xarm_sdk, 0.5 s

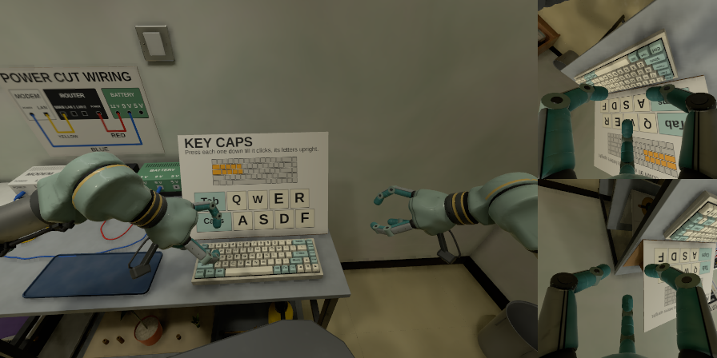R 395 -406 130, 65 27 -71, 26 80 54, 56, tips 0 -36 147, 31 18 147, -31 18 146. L 434 14 137, 14 -47 -87, 27 86 -43, 59, tips 0 37 139, 33 -19 140, -33 -19 139. Base. Camera 108 -26 534, 77 -22 -60, -28 -96 0
right.set_servo_cartesian([394.6, -405.7, 130.0, 142.6, 27.0, 143.1])
right.set_gripper_position(334)
right.move_thumb(0.0, -36.0, 146.6)
right.move_index(31.2, 18.1, 146.5)
right.move_middle(-31.0, 18.0, 146.3)
left.set_servo_cartesian([433.7, 14.4, 136.7, -153.8, 14.5, 169.9])
left.set_gripper_position(352)
left.move_thumb(0.0, 36.8, 138.7)
left.move_index(32.5, -19.1, 139.6)
left.move_middle(-32.5, -19.1, 139.4)
base.move(0.0, 0.0, 0.0)

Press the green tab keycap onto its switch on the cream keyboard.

finish()
